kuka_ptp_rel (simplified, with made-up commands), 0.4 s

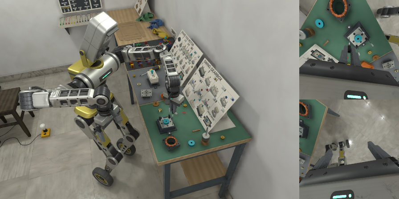R joints -19 127 34 106 -54 89 -147, 380 -309 293, 0 0 -100, 0 -100 0, 110. L joints 103 13 -100 68 -76 89 -47, 526 54 168, 0 0 -100, -98 18 0, 11. Torso joints 389. Base. Camera 890 -758 1055, -40 63 -67, 86 50 -5

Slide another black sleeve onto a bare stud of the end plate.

L: PTP_REL {A1 -1.48, A2 0.45, A3 -0.65, A4 0.99, A5 -1.05, A6 -1.63, A7 0.44}
L: GRIP(0.4)
